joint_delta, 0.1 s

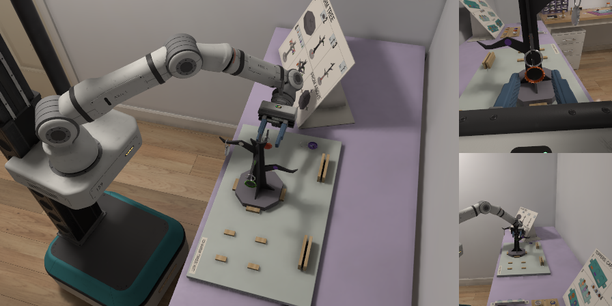R joints -44 67 60 -59 112 -44, 594 267 905, 13 -98 -16, -99 -13 1, 46. Torso joints 442. Base. Camera 947 -516 1915, -33 53 -78, 88 47 -6

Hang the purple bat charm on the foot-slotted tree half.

R484521444496502470500 B500500500
